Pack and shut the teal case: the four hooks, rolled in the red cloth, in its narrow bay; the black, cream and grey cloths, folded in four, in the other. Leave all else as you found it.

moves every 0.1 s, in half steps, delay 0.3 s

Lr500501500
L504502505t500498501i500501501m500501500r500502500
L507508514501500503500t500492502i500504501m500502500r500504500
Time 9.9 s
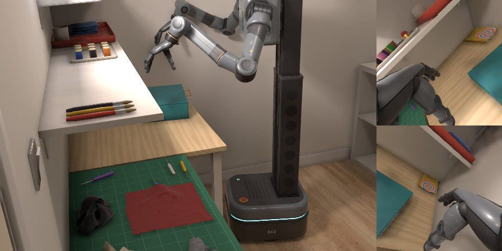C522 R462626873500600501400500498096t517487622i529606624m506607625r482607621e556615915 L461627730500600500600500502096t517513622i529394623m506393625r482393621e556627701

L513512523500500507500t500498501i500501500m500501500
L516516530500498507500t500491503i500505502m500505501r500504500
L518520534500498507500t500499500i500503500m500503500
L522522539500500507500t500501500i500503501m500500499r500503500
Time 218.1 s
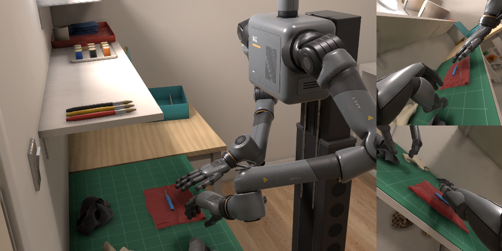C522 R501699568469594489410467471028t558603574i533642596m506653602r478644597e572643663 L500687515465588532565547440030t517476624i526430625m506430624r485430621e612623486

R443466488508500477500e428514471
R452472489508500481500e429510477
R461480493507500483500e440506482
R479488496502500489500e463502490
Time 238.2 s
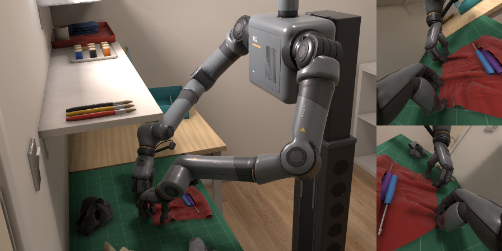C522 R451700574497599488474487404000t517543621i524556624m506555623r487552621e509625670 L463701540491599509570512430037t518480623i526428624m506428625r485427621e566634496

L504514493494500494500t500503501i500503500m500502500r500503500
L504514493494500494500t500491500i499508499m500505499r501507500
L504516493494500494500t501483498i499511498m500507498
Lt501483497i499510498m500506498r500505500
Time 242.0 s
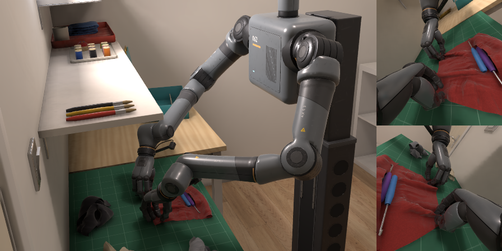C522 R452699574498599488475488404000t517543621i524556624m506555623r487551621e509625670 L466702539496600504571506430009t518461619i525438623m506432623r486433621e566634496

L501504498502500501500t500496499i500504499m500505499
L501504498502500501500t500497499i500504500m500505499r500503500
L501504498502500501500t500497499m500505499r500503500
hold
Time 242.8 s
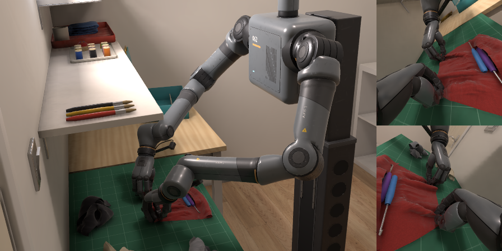C522 R452699574498599488475487404000t517543621i524556624m506555623r487551621e509625670 L465702540493600507571510430000t518455619i524444622m506441622r486441621e567634496

L500504500500500500500t501495498i499507498
Lt501494498m500502500r500502500
L501504498i499507498m500502500r500502500
hold
Lt501493497i499508497m500502499r500502500
Lm500502499
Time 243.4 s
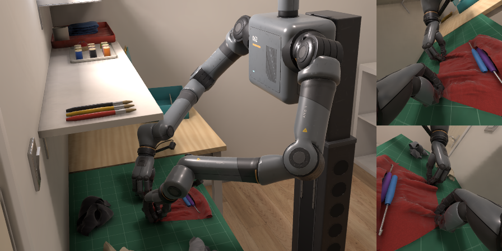C522 R452699574498599488475488404000t517543621i524556624m506555623r487551621e509625670 L466702540492599507571510430000t517453619i524444624m506445623r487445621e568634496

hold
Lt502493498i499508497
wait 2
Li499509497m500502500r500501500
Lt502493497
L500504500t501497499i499507498m500501500r500499500
L500504500500500500500t501507502i500500499m500497501r500495500
L500502500502500501500t500513503i500496500m500495501r499492500
Lt500512503
L500500500502500501500t500514503i501493501m500493501r499494500
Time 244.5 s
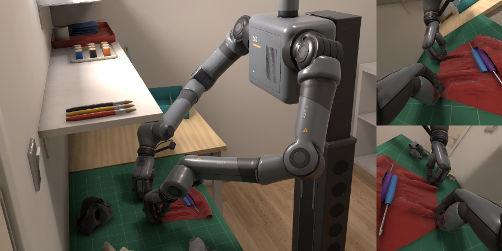C522 R452699574498599488475488404000t517543621i524556624m506555623r487551621e509625670 L466702540492599507571510430000t517453620i524445624m506445623r487447621e568634496

L501500498502500501500t500513503i500496501m500496501
L501500498502500501500t500516502i500495500m500495500r500495500
L501502498502500501500i500498500m500498500r500498500
Lt499516501i500495500m500495500r500495500
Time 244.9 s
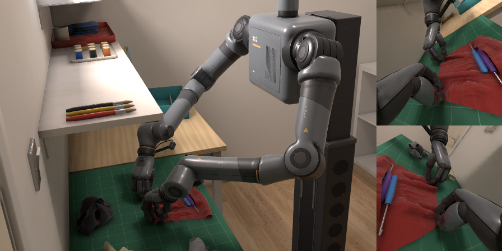C522 R452699574498599488475487404000t517543621i524556624m506555623r487551621e509625670 L465701540491599509571512430008t517463622i525439624m506439625r486439621e568634496

L501504498t499512501i500498500m500498500r500498500
L501504498498500499500t499515500i501494500m500495500r499494500
L501504498497500498500i500497500m500497500r500497500
L501504498498500496500t499515500i501494500m500494500r499494500
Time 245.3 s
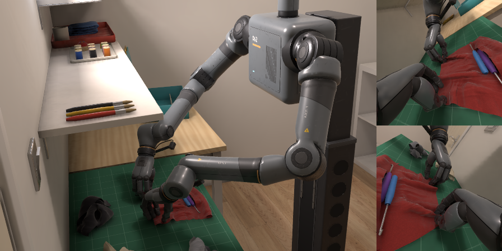C522 R452699574498599488475487404000t517543621i524556624m506555623r487551621e509625670 L465701540490599510570514430023t517473623i525434625m506434625r486434621e569634495

Lm500496500
L502502501499500497500t500512500i501495500m500494500r500494500
L503502499497500498500i500496500
L500502500497500498500t500509500i500495500m500495500r500495500
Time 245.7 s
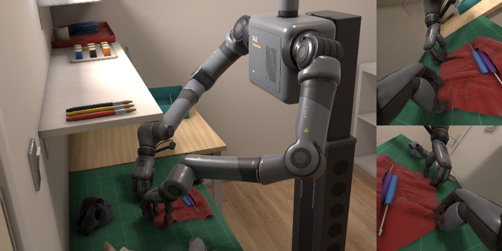C522 R452699574498599488475487404000t517543621i524556624m506555623r487551621e509625670 L465701540492599508571512430039t517484623i526429625m506429625r485429621e568634495

Lt500505500
L499502502499500497500t500502500
L500502500498500496500t500499500
L500502500497500498500t500498500
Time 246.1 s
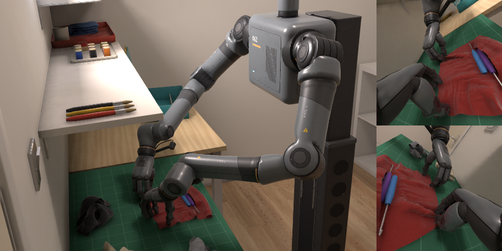C522 R452699574498599488475488404000t517543621i524556624m506555623r487551621e509625670 L466701540493600506571509430053t517492623i526423625m506423625r485423621e568634495

L497502501495500497500t500496500
L497502501496500495500t501495500
L497504501496500495500t501497500i500501500m500501500r500502500
L499506502494500494500t501490500i500506500m500504499r501507500
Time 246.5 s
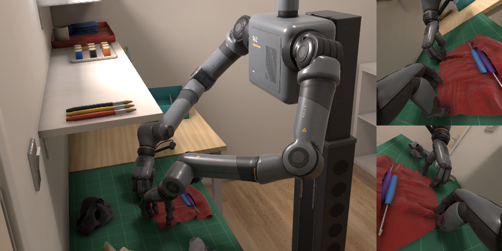C522 R452699574498599488475488404000t517543621i524556624m506555623r487551621e509625670 L466701540496600504571506430053t516492623i526422625m506422625r485422621e567634496

L499506502495500497500t501484499i499509499m500506499
L499506502497500498500i499508499r500505500
Lt500490499m500504500r500504500
L500504500t500497500i500504500m500504500r500505500
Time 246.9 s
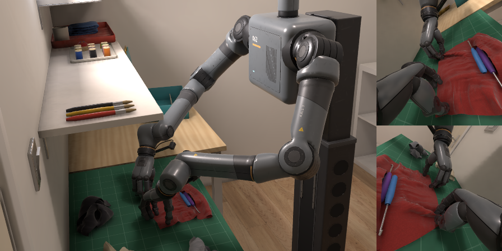C522 R452699574498599488475488404000t517543621i524556624m506555623r487551621e509625670 L466701540500600500571500430045t517486623i526425625m506424624r485426621e565634496

Lt500501500r501506500
Lt500502500m500503500
Lr500504500
Lt500502501i500502500r500501500
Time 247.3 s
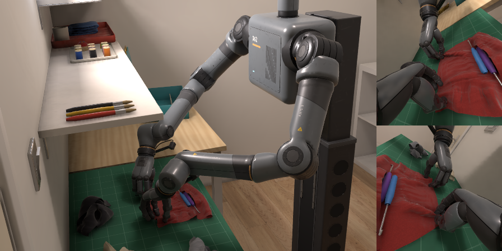C522 R452699574498599488475487404000t517543621i524556624m506555623r487551621e509625670 L465701540500600499571500430029t517475623i526430624m506430624r486432621e564634497

Lt500502501i500499500m500498500r500496500
Lt500503501i500497501m500495501r499491500
Lt500503500i500496500r499491500
Lt499504500i500496500m500496500
L500506500i500495500m500498500
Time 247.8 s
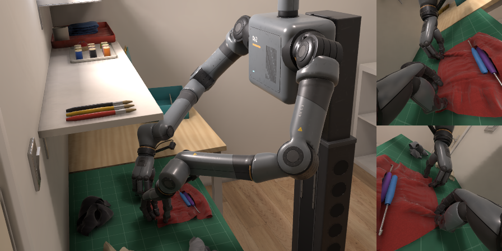C522 R452699574498599488475487404000t517543621i524556624m506555623r487551621e509625670 L465701540500600500571500430031t517477623i526430624m506431624r486435621e564634497

Lm500498500
hold
Lt500498500i500500501m500502500r500503500
Lt500496500m500501500r501506500
Lt501489498i500505499m500503499
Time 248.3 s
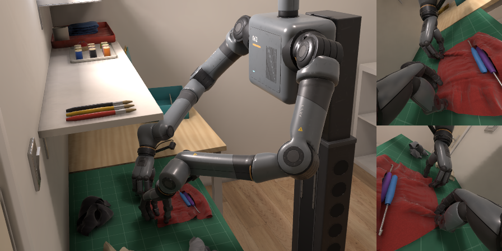C522 R452699574497599488475488404000t517543621i524556624m506555623r487551621e509625670 L466701540500600499571499430037t517480623i526428624m506426624r485426621e564634497

L499506502t501482496i499509498m500505499r500504500
Lt501483496i499510498m500506499r500503500
L500504500t501488497i499509498m500505499
L500504500t501493498i499507498m500504499r500503500
L497502501t500495499i500506499m500504500r500504500
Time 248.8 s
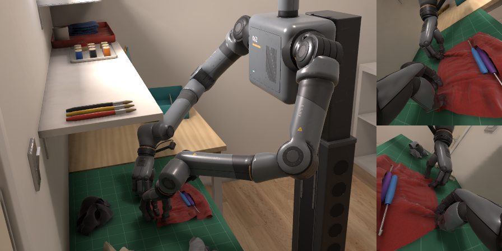C522 R452699574498599488475487404000t517543621i524556624m506555623r487551621e509625670 L465702540500600500571500430018t518466621i525433624m506431623r486432621e564634497

L495502504m500504500
L495502504t500497500i500503500m500504500r500504500
L495502504t500497500i500504500m500504500r500504500
L495502504t500496499i500504499m500504500
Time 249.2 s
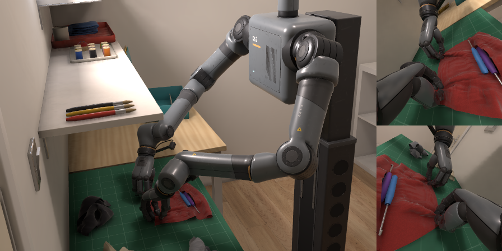C522 R452699574498599488475488404000t517543621i524556624m506555623r487551621e509625670 L465702540500600499571499430002t518457618i525442622m506435623r486436621e563634497

L495502504t500495499i500505499r500503500
L495502504t501493498i500505499m500503500r500503500
L495502504m500503500
L495502504t501492497i500506498r500502500
